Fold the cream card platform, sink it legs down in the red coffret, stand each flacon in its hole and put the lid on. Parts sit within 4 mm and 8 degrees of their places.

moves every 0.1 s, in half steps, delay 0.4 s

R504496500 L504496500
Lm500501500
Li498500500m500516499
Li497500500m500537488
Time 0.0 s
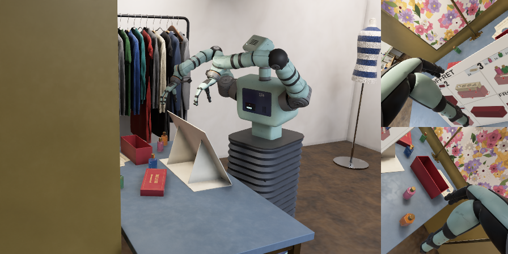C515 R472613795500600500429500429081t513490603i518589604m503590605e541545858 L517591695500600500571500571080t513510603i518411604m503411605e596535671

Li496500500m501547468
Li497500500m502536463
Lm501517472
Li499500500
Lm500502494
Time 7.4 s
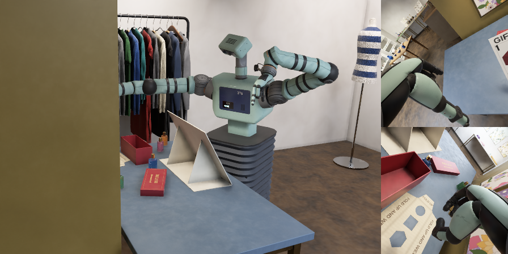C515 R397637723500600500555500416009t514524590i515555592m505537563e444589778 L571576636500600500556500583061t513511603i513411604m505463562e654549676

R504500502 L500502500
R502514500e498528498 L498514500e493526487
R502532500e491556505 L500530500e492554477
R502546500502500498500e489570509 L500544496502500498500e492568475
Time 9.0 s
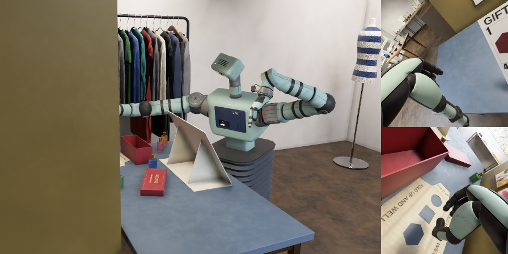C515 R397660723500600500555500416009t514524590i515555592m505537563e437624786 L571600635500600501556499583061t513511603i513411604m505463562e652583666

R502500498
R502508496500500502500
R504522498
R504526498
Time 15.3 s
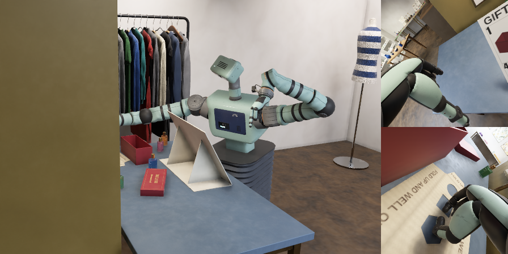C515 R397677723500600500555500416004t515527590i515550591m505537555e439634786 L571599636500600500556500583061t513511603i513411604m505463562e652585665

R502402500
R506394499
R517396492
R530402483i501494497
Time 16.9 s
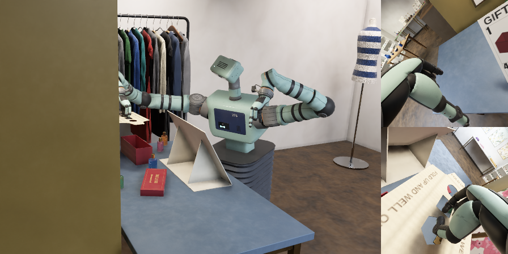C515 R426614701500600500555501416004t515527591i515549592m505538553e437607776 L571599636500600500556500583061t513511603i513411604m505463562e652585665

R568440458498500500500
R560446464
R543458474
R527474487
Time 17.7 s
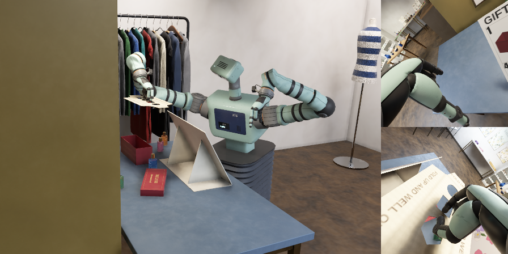C515 R454590682500600501556501417004t515527591i515549592m505538553e446592757 L571599636500600500556500583061t513511603i513411604m505463562e652585665

hold
B500502499
B499505497
B499508494
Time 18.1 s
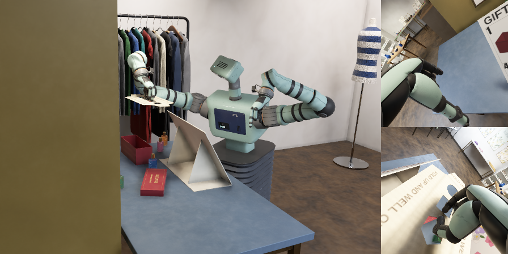C515 R454589682500600500556500417004t515527591i515549592m505538553e446591756 L571599636500600500556500583061t513511603i513411604m505463562e652585665

B499512491
B498516489
B497519487
B497523485
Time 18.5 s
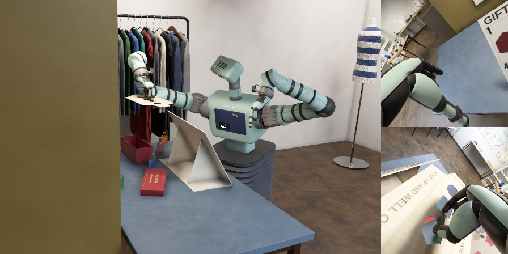C515 R455589682500600500555500417004t515527591i515549592m505538553e447591756 L571599635501600500556500583061t513511603i513411604m505463562e652585665

B497527483
B497530481
B496532478
B496536476
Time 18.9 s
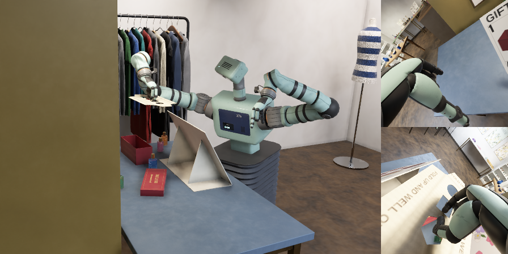C515 R458589683500600500552500415004t515527591i515549592m505538553e452591757 L573599632500600500559500581061t513511603i513411604m505463562e655585659

B496539474
B495542472
B495545470
B495548468
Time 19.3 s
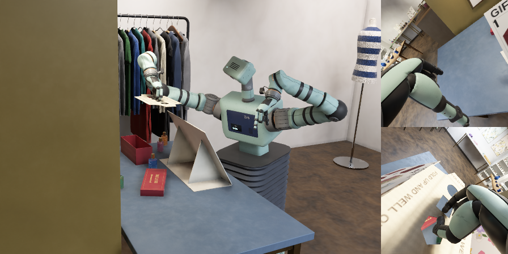C515 R465589684500600500546500411004t515527591i515549592m505538553e463591758 L576599626500600500564500577061t513511603i513411604m505463562e659585648

B495551466
B495553465
B494556463
B494558461
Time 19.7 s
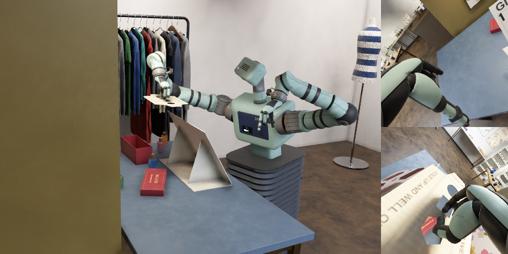C515 R474589685500600500538500408004t515527591i515549592m505538553e478591759 L579599617500600500571500570061t513511603i513411604m505463562e664585633

B494560460
B494562459
B494564457
B494566456
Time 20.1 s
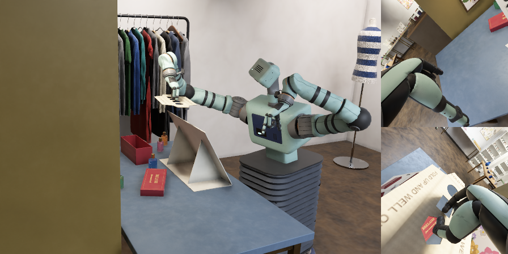C515 R485589685500600500528500404004t515527591i515549592m505538553e498591758 L582599606500600500578500562061t513511603i513411604m505463562e668585612

B494568455
B494569455
B493570454
B493570453
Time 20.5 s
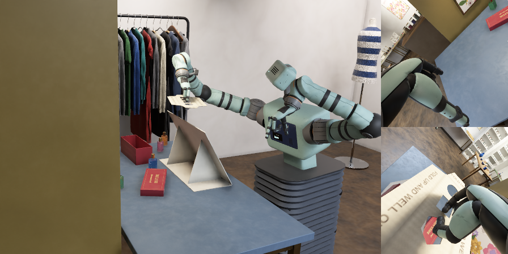C515 R499589684500600500515500401004t515527591i515549592m505538553e520591755 L584599592500600500586500551061t513511603i513411604m505463562e670585588

B494572452
Rt499506497 B494573451
B493573451
B493574451
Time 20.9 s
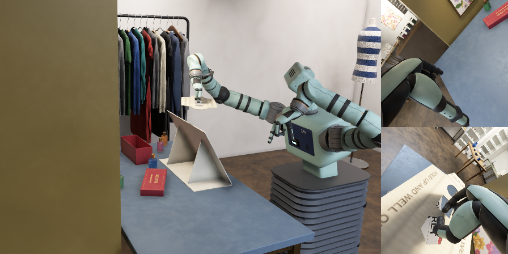C515 R513589680500600500500500400004t515527591i515549592m505538553e544591747 L585599577500600500592500538061t513511603i513411604m505463562e669585561

B494574451
B494574451
B493574451
B493573451
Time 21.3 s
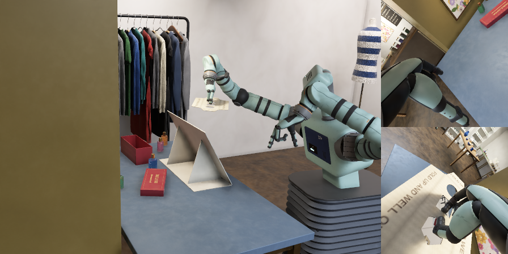C515 R527589674500600500485500401004t515527591i515550592m505538553e568591736 L582599561500600500597500524061t513511603i513411604m505463562e663585533

B494573451
B494573452
B493572453
B493570453
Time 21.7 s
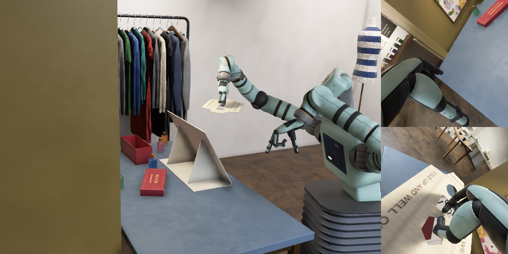C515 R540589666500600500470500405004t515527591i515550592m505538553e590591721 L578599546500600500600500509061t513511603i513411604m505463562e653585505

B494569454
B494568455
B494566456
B494565457
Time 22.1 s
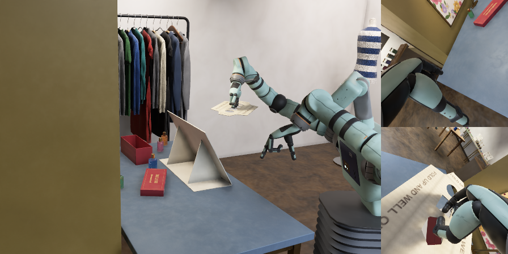C515 R552589656500600500456500410004t515527591i515550592m505538553e609591702 L571599532500600500600500494061t513511603i513411604m505463562e639585480

B494563458
B494561459
B494559461
B495557462
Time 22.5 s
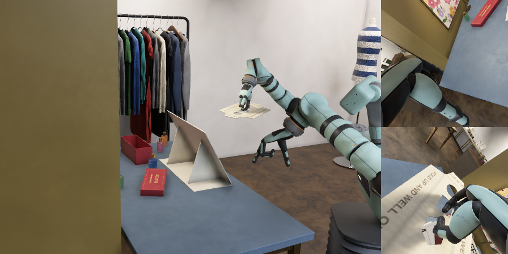C515 R561589645500600500444500417004t515527591i515550592m505538553e625591683 L563599519500600500598500480061t513511603i513411604m505463562e623585459

B495554464
B494552466
B495549467
Ri501493496 B495546469
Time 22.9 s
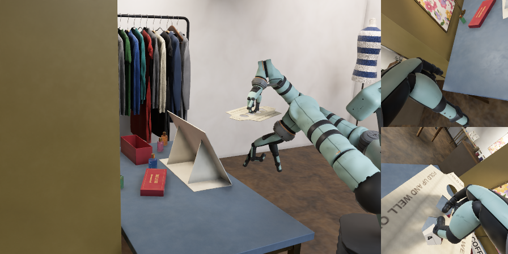C515 R568589634500600500434500425004t515527591i515550592m505538553e636591664 L554599510500600500595500468061t513511603i513411604m505463562e606585441

B495543471
B496540473
B496538475
B496535477
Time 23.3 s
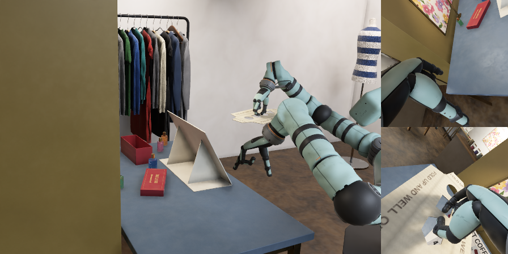C515 R573589625500600500427500432004t515527591i515550592m505538553e644591647 L546599502500600500591500458061t513511603i513411604m505463562e589585429

B497531479
B497527482
B497524484
B497521486
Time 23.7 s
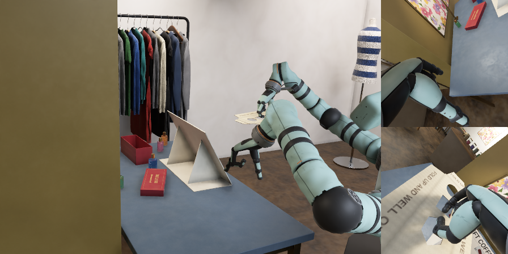C515 R576589617500600500421500438004t515527591i515549592m505538553e649591632 L539599497500600500587500450061t513511603i513411604m505463562e576585420

B498518488
B499514491
B499510493
B499506495
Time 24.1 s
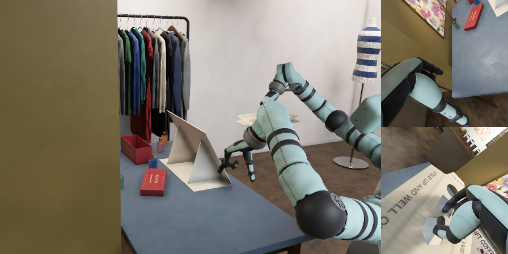C515 R578589612500600500418500443004t515527591i515549592m505538553e651591622 L534599494500600500584500446061t513511603i513411604m505463562e566585415

B499503498
hold
hold
hold
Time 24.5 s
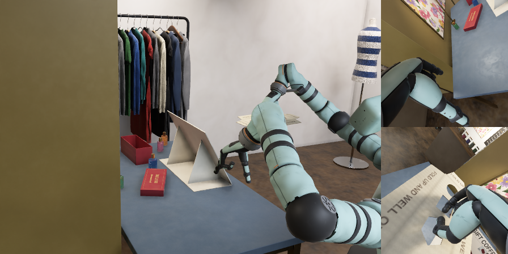C515 R578589609500600500416500445004t515527591i515549592m505538553e652591617 L531599493500600500583500444061t513511603i513411604m505463562e561585412

R495514491500498500500
R486532481500494500500
R477550472500490500500
R469566465498486498500
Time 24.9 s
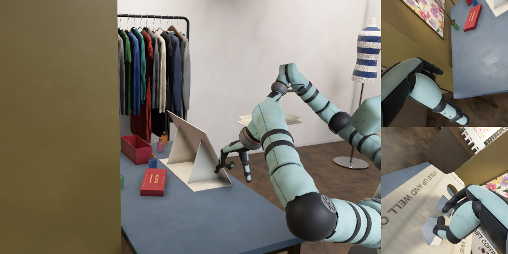C515 R579589609500600500416500445004t515527591i515549592m505538553e653591616 L531599493500600500582500443061t513511603i513411604m505463562e560585412

R465574463498486498500
R464576460498486500500
R464576458498486500500
R464576458500484500500
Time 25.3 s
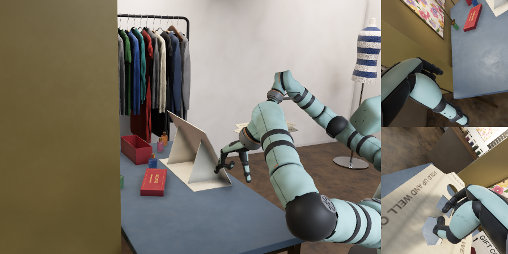C515 R574599604501600500420501440004t515527591i515549592m505538553e651595617 L531599493500600500582500443061t513511603i513411604m505463562e560585412

R464576458500484500500
R466578459498486498500
R466578461498486498500
R464576460500486500500
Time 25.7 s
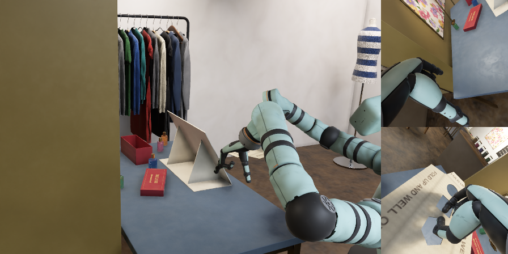C515 R566616595502600499427501432004t514527591i515549592m505538553e644606615 L531599493500600500582500443061t513511603i513411604m505463562e560585412

R464576458500486500500
R464574458498486500500
R466576461498486500500
R467576463500486500500
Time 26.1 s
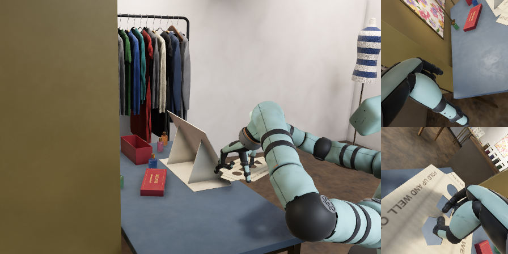C515 R557634586504600499436501424004t514527591i515549592m505538553e637616610 L531599493500600500582500443061t513511603i513411604m505463562e560585412

R475576469500490500500
R484574480500494502500
R495560491502496502500
R502544498
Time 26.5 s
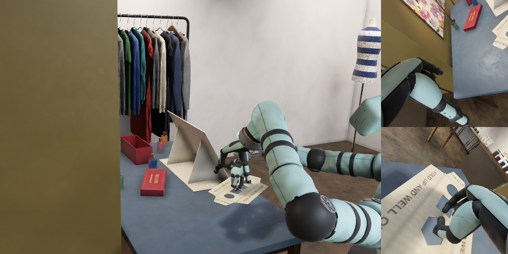C515 R548652577505600498445501417004t514527591i515549592m505538553e628625601 L531599493500600500582500443061t513511603i513411604m505463562e560585412

R504534500
R504530500
R504530500
R502526500t499504498i501495497
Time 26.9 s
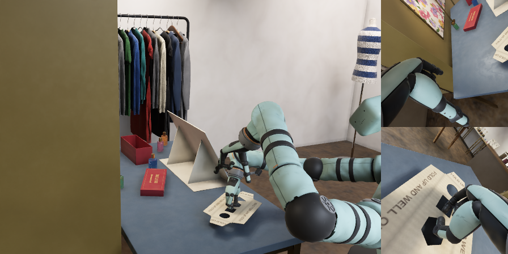C515 R545668574505600498449501414004t514527591i515549592m505538553e624632594 L531599493500600500582500443061t513511603i513411604m505463562e560585412

R502514500t500502499i501498499
R504502500t500499500i500501500
Ri500502500
Rt500497500i499503500
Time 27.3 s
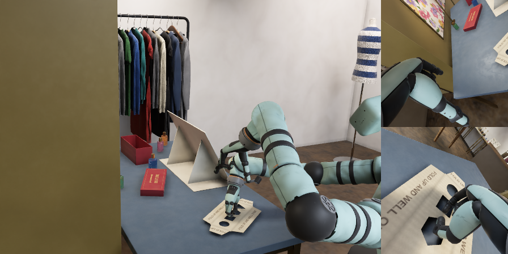C515 R545676574505600498449501414004t514527591i515549592m505538553e625636592 L531599493500600500582500443061t513511603i513411604m505463562e560585412

Rt500496500i499503500
Rt500495500i499504500
Ri499504500
Rt500499500i499504500
hold
